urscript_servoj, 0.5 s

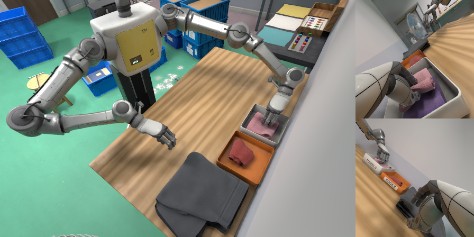R joints 44 75 -69 135 4 -47 80, 579 -199 926, 36 15 -92, 84 37 39, 39, tips 14 23 134, 25 79 135, 7 78 135, -11 80 132. L joints 73 45 -105 34 -6 65 77, 776 268 857, 4 -20 -98, -24 95 -20, 8, tips 17 -42 133, 25 -66 135, 7 -66 135, -11 -62 132. Torso joints 673. Base. Camera 955 -396 1601, -51 36 -78, 64 76 -7
servoj([0.7682, 1.3114, -1.2009, 2.3506, 0.0688, -0.8124, 1.4000]) # right
rq_move(159) # right
set_thumb([0.014, 0.023, 0.134]) # right
set_index([0.025, 0.079, 0.135]) # right
set_middle([0.007, 0.078, 0.135]) # right
set_ring([-0.011, 0.080, 0.132]) # right
servoj([1.2811, 0.7907, -1.8331, 0.6003, -0.1020, 1.1405, 1.3465]) # left
rq_move(236) # left
set_thumb([0.017, -0.042, 0.133]) # left
set_index([0.025, -0.066, 0.135]) # left
set_middle([0.007, -0.066, 0.135]) # left
set_ring([-0.011, -0.062, 0.132]) # left
set_torso([0.673])
set_base([0.000, 0.000, 0.0000])

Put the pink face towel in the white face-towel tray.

set_index([0.025, 0.078, 0.135]) # right
rq_move(213) # left
set_thumb([0.016, -0.034, 0.135]) # left
set_index([0.025, -0.067, 0.135]) # left
set_middle([0.007, -0.067, 0.135]) # left
set_ring([-0.011, -0.067, 0.132]) # left
set_base([0.000, 0.000, -0.0001])
